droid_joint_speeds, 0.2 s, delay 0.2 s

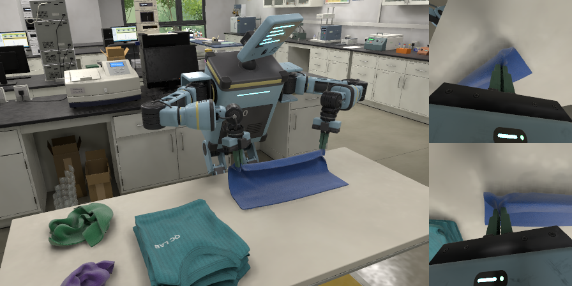R joints 114 53 -88 123 86 -85 53, 434 -207 927, 7 7 -99, -29 96 5, 4. L joints 108 56 -82 124 87 -84 14, 429 208 926, 6 -16 -99, 80 59 -5, 3. Torso joints 406. Base. Camera 1553 -740 1516, -87 33 -37, 37 93 -3

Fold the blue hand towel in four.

[-0.10, -0.29, -0.04, -0.64, 0.11, -0.09, -0.19, 0.98, -0.06, -0.29, -0.06, -0.63, 0.07, -0.13, -0.24, 0.98, 0.000, 0.000, 0.000, 0.00]
